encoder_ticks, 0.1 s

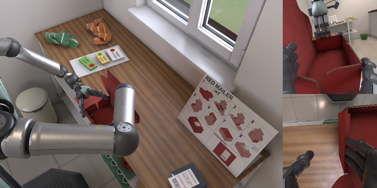R joints 82 37 -104 98 -70 -9 58, 498 -183 97, 0 3 -100, -3 100 3, 68, tips 0 -44 144, 23 41 146, 0 41 146, -23 42 147. L joints 34 44 -79 76 -12 54 105, 462 60 84, 7 -100 -4, -95 -5 -30, 126, tips 0 77 144, 23 -75 146, 0 -76 146, -23 -75 146. Torso joints 834. Base. Camera 177 -777 1176, 37 53 -76, 82 -58 0
2977,2473,861,3167,1252,1950,2713,68,0,-44,144,23,41,146,0,41,146,-23,42,147,2435,2545,1153,2910,1917,2660,3240,126,0,77,144,23,-75,146,0,-76,146,-23,-75,146,834,0,0,2048

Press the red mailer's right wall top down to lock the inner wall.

2971,2454,850,3151,1246,1937,2721,70,0,-44,144,23,43,147,0,43,148,-23,43,148,2435,2543,1155,2907,1914,2662,3246,126,0,76,145,23,-75,146,0,-75,146,-23,-73,147,833,0,0,2048
